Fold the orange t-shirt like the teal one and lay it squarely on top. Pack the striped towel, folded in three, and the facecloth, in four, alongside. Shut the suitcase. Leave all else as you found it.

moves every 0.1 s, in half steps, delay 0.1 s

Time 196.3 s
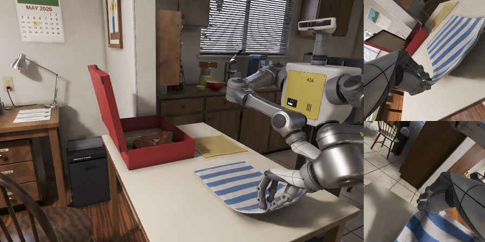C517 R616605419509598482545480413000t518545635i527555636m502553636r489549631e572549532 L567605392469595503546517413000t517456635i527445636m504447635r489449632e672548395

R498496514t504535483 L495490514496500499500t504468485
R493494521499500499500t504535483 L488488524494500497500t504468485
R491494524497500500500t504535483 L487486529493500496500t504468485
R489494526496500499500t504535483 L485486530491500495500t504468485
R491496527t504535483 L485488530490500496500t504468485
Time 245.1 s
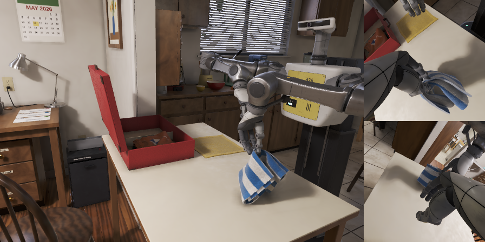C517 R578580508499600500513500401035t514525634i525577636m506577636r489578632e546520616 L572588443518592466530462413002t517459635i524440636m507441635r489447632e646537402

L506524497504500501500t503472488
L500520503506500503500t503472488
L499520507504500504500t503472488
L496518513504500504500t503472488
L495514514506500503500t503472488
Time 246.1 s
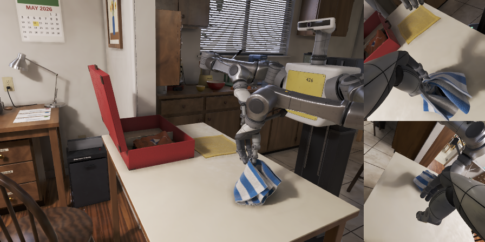C517 R578580508499600500513500401035t514525634i525577636m506577636r489578632e546520616 L569598448514595474532470410002t517459635i524440636m507441635r489447632e647544401

L489506526504500501500t503472488
L489504526504500501500t503472488e480506509
L491504524503500503500t503472488e485504507
L495500514t503472488
L500498506t503472488
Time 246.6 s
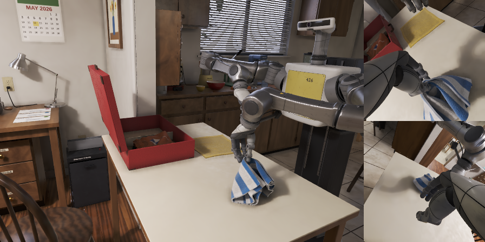C517 R578580508499600500513500401035t514525634i525577636m506577636r489578632e546520616 L566600455512597477532474409002t517459635i524440636m507441635r489447632e644546403

Lt503472488
Lt503472488
Lt503472488
Lt503472488
Lt503472488
Lt503472488
Lt503472488
Rt500497500i500503500m500502500r500502500 L503492497t503472488
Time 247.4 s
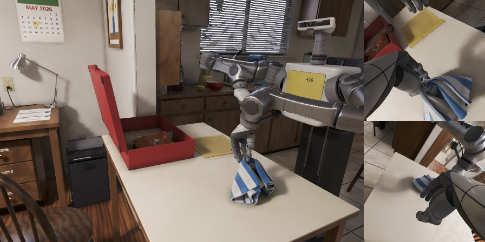C517 R578580508499600500513500401035t514525634i525577636m506577636r489578632e546520616 L566600455512597477532474409002t517459635i524440636m507441635r489447632e643546403

R504496498497500503500t499494500i500506500m500506500r500506500 L505482491497500497500t503472488
R507496496496500507500t499491500i500509500m500509500r500509500 L509470484494500497500t503472488
R508496497495500509500 L512464481494500497500t503472488
R507496496495500509500 L512464481493500496500t503472488
R508494494495500509500t500498500 L511464483491500495500t503472488
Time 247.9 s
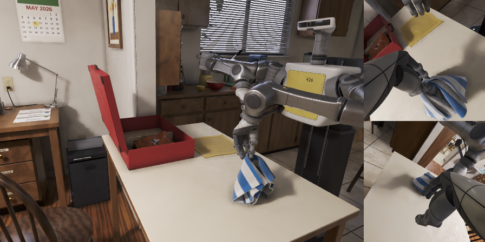C517 R579580507495600497513498401053t513516634i525586636m507586636r489586632e546522616 L568594451514596474532471410002t517459635i524440636m507441635r489447632e644543402

R508494494496500510500 L509464484491500495500t503472488
R508496494495500511500 L507466487491500495500t503472488
R508496491495500511500 L504472493493494496500t503472488
R510494493495500511500 L500476497494480497500t503472488
R510494493495500511500 L496478499496468499500t503472488
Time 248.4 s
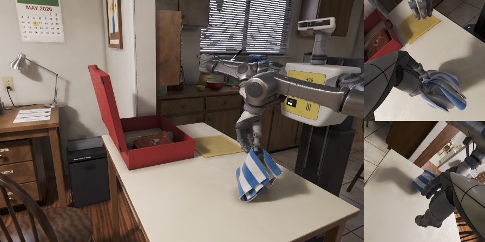C517 R580579504485599493514495401055t513515634i525586636m507586636r489587632e545524613 L570586447519593468533463413002t517459635i524440636m507441635r489447632e644537402

R510496493493500513500 L494478500497464500500t503472488
R510496490492500512500e500488486 L493480502497462500500t503472488
R510494490492500512500e509436479 L492480500497460500500t503472488
R511492491493500513500e518396473 L490480499497460500500t503472488
R511492494493500513500e525388471 L489482500497462500500t503472488
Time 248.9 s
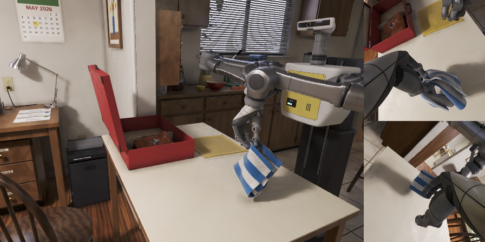C517 R582577501474596487514490401055t513515634i525586636m507586636r489587632e545520608 L568581446530592474561461431002t517459635i525440636m507441635r489447632e644534402

R510494496493500513500e525408471 L486484503497462500500t503472488
R508494494493500513500e519436471 L483484506497462500500t503472488
R507496493495500511500e515458470 L480484506497462500500t503472488
R508496494495500511500e512468470 L479488508497462500500t503472488
R510494493493498510500e513468471 L479488510497464500500t503472488
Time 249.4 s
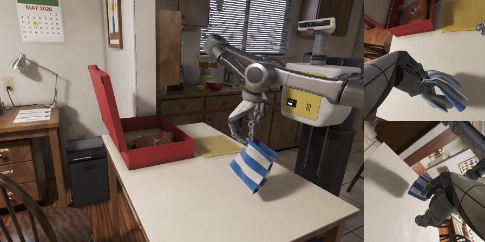C517 R583576498463591481515486402055t513515634i525586636m507586636r489587632e551498600 L564578447538591484580459457003t517459635i525440636m507441635r489446632e642531403

R510494493493498510500e516466471 L479488513497466500500t503472488
R508496494495500511500e515472470 L478492515497466500500t503472488
R508496494495500511500e513480469 L476494516497468500500t503472488
R508496494496500510500e513478471 L475494518497470500500t503472488
R507496496495500509500e513480474 L476494519497472500500t503472488
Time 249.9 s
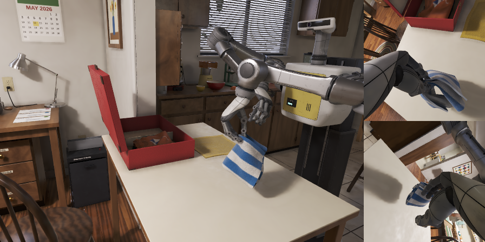C517 R585575496455586476518482403055t513515634i525586636m507586636r489587632e555490592 L557576451542591495589458484003t517459635i525440636m507441635r489446632e637530406

R507496496495500509500e512482476 L478496520497474500500t503472488
R506496497496500507500e511484477 L478496520497476500500t503472488
R506496497497500506500e508490483 L482496516497482500500t503472488
Lt503472488
R501498501 L500498506t503472488
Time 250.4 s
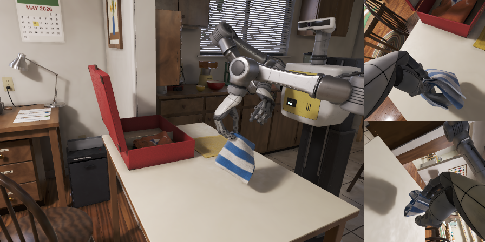C517 R586574494449582473519480404055t513515634i525586636m507586636r489587632e558485585 L551575455543590502590457504002t517459635i525440636m507441635r489446632e630529410

Lt503472488
Lt503472488
Lt503472488
Lt503472488
R501500501 L500498503t503472488
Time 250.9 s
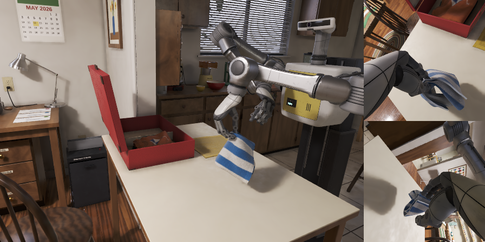C517 R586574494449582473519480404055t513515634i525586636m507586636r489587632e558485585 L551575455542591501591458504002t517459635i525440636m507441635r489446632e630529410

Lt503472488
Lt503472488
R501498501 Lt503472488
Lt503472488
Lt503472488
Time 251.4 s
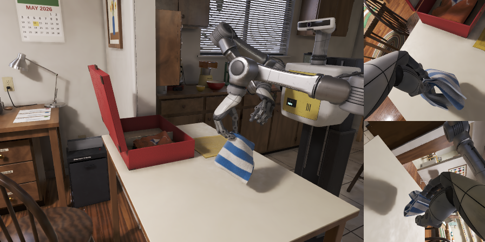C517 R586574494449582473519480404055t513515634i525586636m507586636r489587632e558485585 L551575455542591501591458504002t517459635i525440636m507441635r489446632e630529410

Lt503472488
Lt503472488
Lt503472488
Lt503472488
Lt503472488
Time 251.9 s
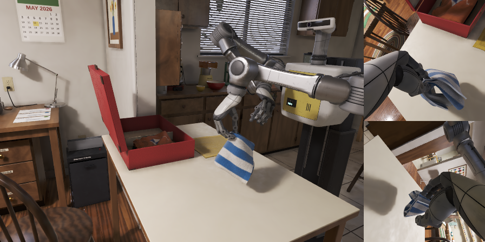C517 R586574494449582473519480404055t513515634i525586636m507586636r489587632e558485585 L551575455542591501591458504002t517459635i525440636m507441635r489446632e630529410

Lt503472488
Lt503472488
Lt503472488
Lt503472488
Lt503472488
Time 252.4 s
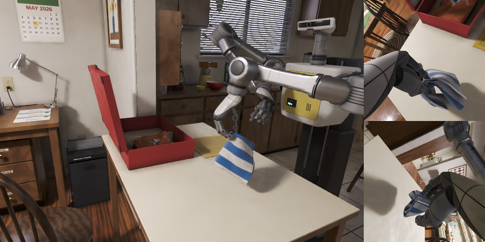C517 R586574494449582473519480404055t513515634i525586636m507586636r489587632e558485585 L551575455542591501591458504002t517459635i525440636m507441635r489446632e630529410

Lt503472488
Lt503472488
R501500501500500503500t501504500i500497500m500496500r500496500 L500496503500496500500t503472488
R500502500503498508500t500508499i500496499m500497499 L497494503500494500500t503472488
R499504499505496513500t500501500i500499500m500499500r500499500 L494492503500492500500t503472488
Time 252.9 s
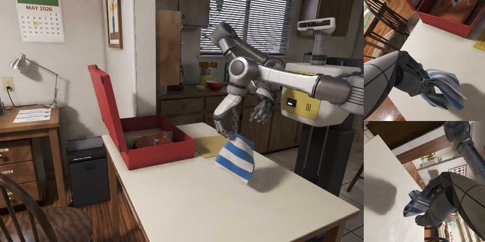C517 R585574494448581474519481404051t513517634i525585636m506584636r489585632e558485584 L551575456542591502590458505002t517459635i525440636m507441635r489446632e629529411

R500504497503494514500t500502500i500498500m500498500r500499500 L492492503500490500500t503472488
R497506497503494517500t500499500i501500500m500499500 L489490503500488500500t503472488
R494506497505494518500i500499500 L489490503499486501500t503472488
R494508497505492518500 L489490503499484501500t503472488
R494508494506492520500e512494473 L487488505500484500500t503472488
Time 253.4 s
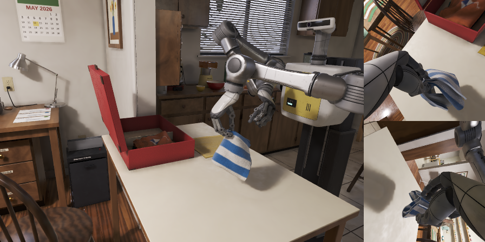C517 R584576492438574474527488404047t513519634i525583635m506582635r489583632e561484579 L548573456542591506590458514002t517459635i525440636m507441635r489446632e627528412

R491508495506492522500e513492469 L485488505500484500500t503472488
R490508493506490522500e515492470 L485488505500484500500t503472488
R489510495506490522500e512498470 L486488503499484501500t503472488
R487510493506490525500e511500469 L487488505499484501500t503472488
R486510492508490527500 L487488505500484500500t503472488
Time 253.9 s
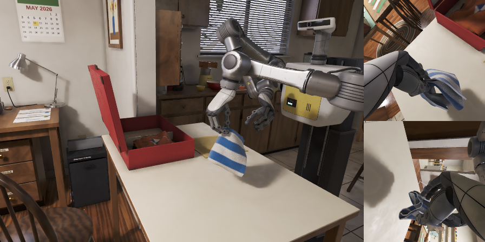C517 R580578490427562472536500407047t513519634i525582635m506582635r489583632e564482570 L544571457540591513587458527002t517459635i525440636m507441635r489446632e624527414

R484510491508490527500 L487488505500484500500t503472488
R481510491508490527500 L489488503500486500500t503472488
R480510492508490527500 L489490503499486501500t503472488
R479510491506490528500 L490490504499488501500t503472488
R479510491506490528500 L493492504500490500500t503472488
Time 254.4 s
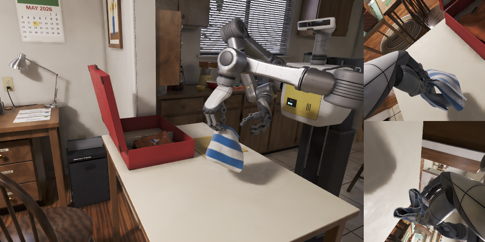C517 R574581487416544468543517411047t513519634i525582635m506582635r489583632e568482562 L540569457538591518582458539002t517459635i525440636m507441635r489446632e621526417

R479510491506490528500e494524483 L496494504t503472488
R477510489508490527500e483532495 L500496503500498500500t503472488
R474510489508490527500e477536501 Lt503472488
R473508491508488527500e477536503 Lt503472488
R476508491506490525500e475538506 Lt503472488
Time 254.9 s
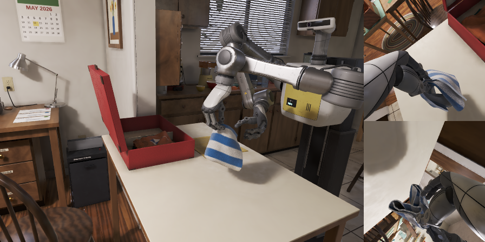C517 R568583483411524462545534417047t513519634i525582635m506582635r489583632e567488557 L539568457537591520581458542002t517459635i525440636m507441635r489446632e620525418

R476508491505494518500e472538515 Lt503472488
R474506489503496511500e469540523 L500498503t503472488e496496504
R471506489e467538532 Lt503472488
R471504489e467540535 Lt503472488
R471504489e472536529 Lt503472488
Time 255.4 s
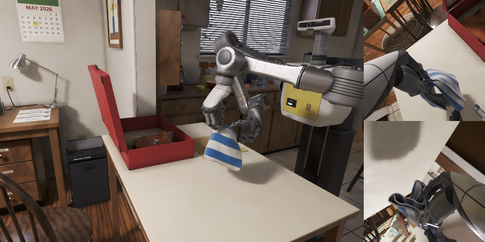C517 R560585480410515459544543421047t513519634i525582635m506583635r489583632e560497562 L539568457537591520581458542002t517459635i525440636m507441635r489446632e621524418

R473502488 Lt503472488
R473502488 Lt503472488
R474502489 Lt503472488
R476502491 Lt503472488
R477500492 Lt503472488
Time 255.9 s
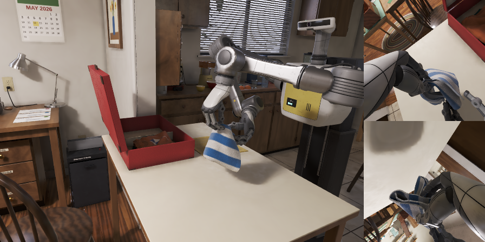C517 R552586476410515459544543421047t513519634i525582635m506583635r489583632e555502566 L539568457537591520581458542002t517459635i525440636m507441635r489446632e621524418

R481500493 Lt503472488
R487500496e499504501 Lt503472488
Re500502500 Lt503472488
R500498500 Lt503472488
Lt503472488
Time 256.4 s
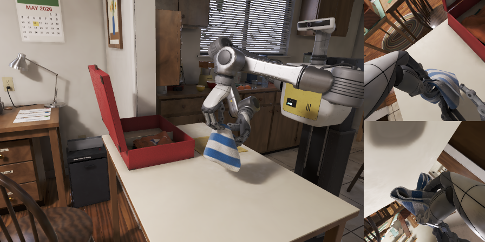C517 R548587474410515458544542421047t513519634i525582635m506583635r489583632e555503567 L539568457537591519581458542002t517459635i525440636m507441635r489446632e621524418

Lt503472488
Lt503472488
Lt503472488
Lt503472488
Lt503472488
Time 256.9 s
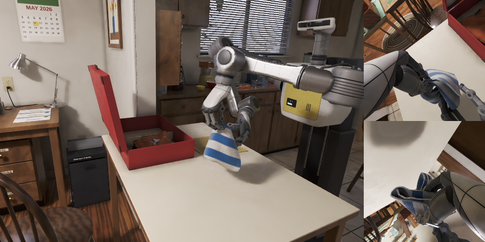C517 R548587474410515458544542421047t513519634i525582635m506583635r489583632e555503567 L539568457537591520581458542002t517459635i525440636m507441635r489446632e621524418

Lt503472488
Lt503472488
Lt503472488
Lt503472488
Lt503472488
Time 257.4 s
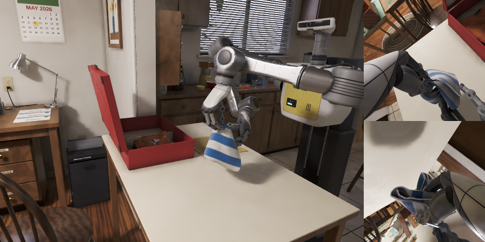C517 R548587474410515458544542421047t513519634i525582635m506583635r489583632e555503567 L539568457537591520581458542002t517459635i525440636m507441635r489446632e621524418

Lt503472488
Lt503472488
Lt503472488
Ri500499500m500499500r500499500 Lt503472488
Rt501504500i500496500m500496500r500495500 Lt503472488
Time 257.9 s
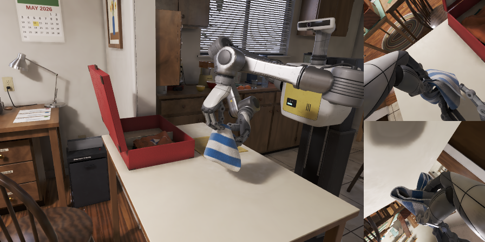C517 R548587474410515458544542421047t513519634i525582635m506582635r489583632e555503567 L539568457537591520581458542002t517459635i525440636m507441635r489446632e621524418

Ri500495500m500495500r500495500 Lt503472488
Ri500495500m500495500r500494500 Lt503472488
Rt500503500i500495500m500495500r500494500 Lt503472488
Rt500503500i500495500m500495500r500494500 Lt503472488
Ri500495500m500495500r500494500 Lt503472488
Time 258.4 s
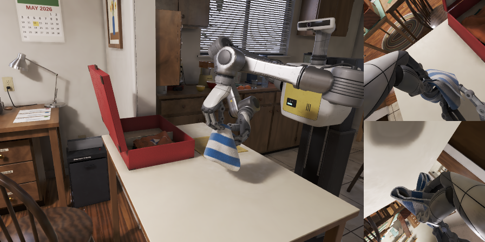C517 R548587474410515458544542421035t514524634i525575635m506575635r489574632e555503567 L539568457537591520581458542002t517459635i525440636m507441635r489446632e621524418

Rt500503500i500495500m500495500r500494500 Lt503472488
Rt500503500i500495500m500495500r500494500 Lt503472488
Rt501503500i500495500m500495500r500494500 Lt503472488
Rt501504500i500495500m500495500r500494500 Lt503472488
Ri500495500m500495500r500494500 Lt503472488
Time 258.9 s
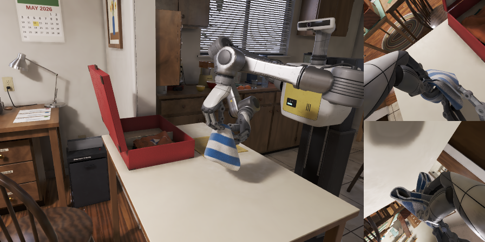C517 R548587474410515458544542421023t515528634i525567636m506567635r489565632e555503567 L539568457537591520581458542002t517459635i525440636m507441635r489447632e621524418

Rt501504501i500495500m500495500r500494500 Lt503472488
Rt501504501i500495500m500495500r500494500 Lt503472488
Rt501505500i500494500m500495500r500494500 Lt503472488
Rt501506500i500494500m500495500r500494500 Lt503472488
Rt501507500i500494500m500495500r500495499 Lt503472488
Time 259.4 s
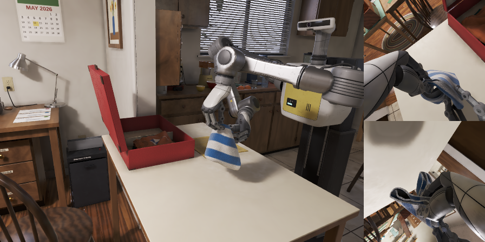C517 R548587474410515458544542421010t516534635i525560636m506560636r489556632e555503567 L539568457537591520581458542002t517459635i525440636m507441635r489447632e621524418

Rt501507500i500493499m500494500 Lt503472488
Rt502509499i500493498m500494499 Lt503472488
Rm500497498r500499500 Lt503472488
Rt503521494i497489496m499494497 Lt503472488
Rt504531489i495484494m499490495 Lt503472488
